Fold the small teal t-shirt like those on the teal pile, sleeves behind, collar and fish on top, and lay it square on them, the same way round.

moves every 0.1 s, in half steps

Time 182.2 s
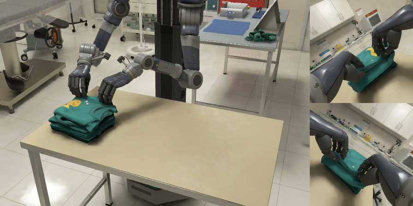C528 R421657569505588452482454413001t516543622i521558625m504558624r488555621l472557609e413657687 L444658559456586474558549565001t515460624i521443626m504444625r488449622l472448609e540664624

R506498510489500504500 L506498510490500506500
R504498509489500504500 L506498510491500504500
R505500507491500504500 L506498510491500504500
R505498507491500504500 L506498510493500505500
R505498507493500505500 L505498507495500503500
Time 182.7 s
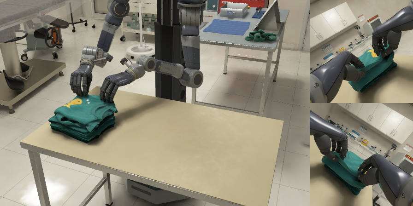C528 R422657571502583444484445418001t516543622i521558625m504558624r488555621l472557609e419660692 L445657561453582467556556560001t516460624i521443626m504444625r488449622l472448609e542666631

R503498505495500503500 L505498507495500503500
hold
R500500502498500500500
R500500502
hold
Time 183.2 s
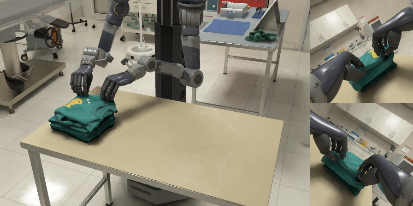C528 R422657571502582443484443419001t516543622i521558625m504558624r488555621l472557609e421661693 L445657562452581466556558560001t516460624i521443626m504444625r488449622l472448609e542666633

hold
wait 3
L500496500502500498500
R500498500 L500492498505500497500
R500498498 L499490496505500497500
R500500498 L499488496507500495500
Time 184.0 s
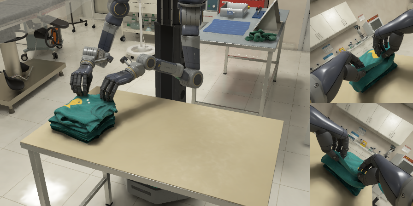C528 R422657571502582443484444419001t516543622i521558625m504558624r488555621l472557609e420661693 L445656561454583469557555561001t516460624i521443626m504444625r488449622l472448609e541666630

R498500498 L499488496508500494500
R498500498 L499488494509500496500
R500498498 L498488491510502494500
R500498498 L496486489510502494500
R499500496498500502500 L496486489512500494500
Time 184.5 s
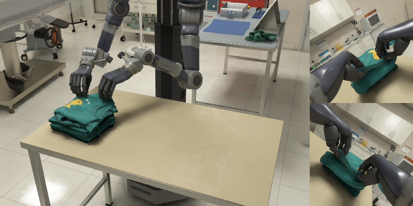C528 R421657570502582442485443419001t516543622i521558625m504558624r488555621l472557609e419661692 L444653559458588477560545566001t516460624i521443626m504444625r488449622l472448609e539663620

R499500496 L496486489512500492500
R498500498 L496486489512500492500
R498500498 L497488487513500497500
R498500498 L495490485513502497500
R498500498 L495488485513502497500
